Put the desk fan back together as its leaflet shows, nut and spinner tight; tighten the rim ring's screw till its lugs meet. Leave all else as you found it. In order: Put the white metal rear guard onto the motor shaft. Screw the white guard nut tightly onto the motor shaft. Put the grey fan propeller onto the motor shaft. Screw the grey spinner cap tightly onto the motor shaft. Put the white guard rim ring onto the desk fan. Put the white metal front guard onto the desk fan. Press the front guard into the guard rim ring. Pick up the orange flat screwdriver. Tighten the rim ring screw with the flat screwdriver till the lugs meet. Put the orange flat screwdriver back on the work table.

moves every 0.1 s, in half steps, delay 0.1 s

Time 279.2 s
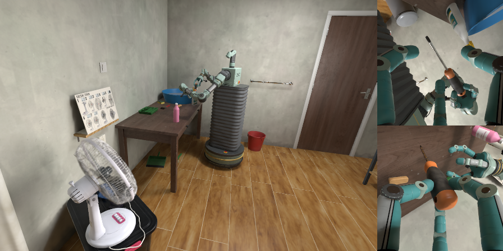C520 R528596904462577449442437448026t500481645i520511646m482510646e590576984 L501623869532551580408499538070t500543647i537478647m463479647e540613786

R547426557535528460500 L448502495479462500500
R544434555536534462500 L448504495479460500500
R543440552534538466500 L447506497479462500500
R539448550533542472500 L447506497478460500500e486494513
R540454548531546476500 L455502499482468500500
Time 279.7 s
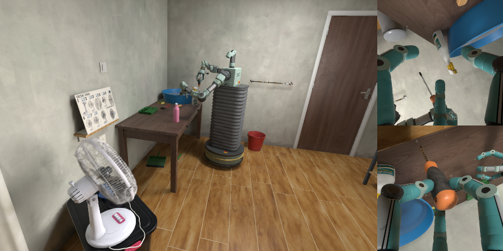C520 R537583916479595477417470453026t500481645i520511646m482510646e589542985 L489625868511563577401503512070t500543647i537478647m463479647e539612786

R538458547532548478500 L473500499488480501500
R534464538525540482500e510414476
R522476523517526489500
R512488511t500528483
hold
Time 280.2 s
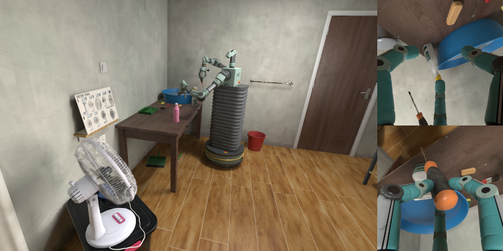C520 R543576925488599499404488474026t500481645i520511646m482510646e592525981 L484626867502568573400503500070t500543647i537478647m463479647e538611787

R503496504501500498500
hold
hold
hold
hold
L505496503
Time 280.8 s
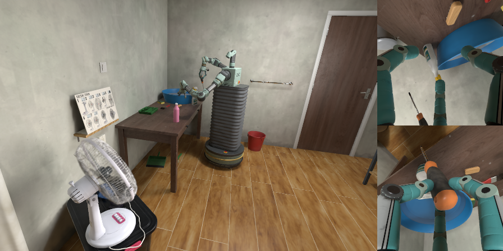C520 R543576925489599500404489474026t500481645i520511646m482510646e592525981 L484626867502568573400503500070t500543647i537478647m463479647e538611787

hold
L505498503
hold
R504498500
Ri458480466m541480466
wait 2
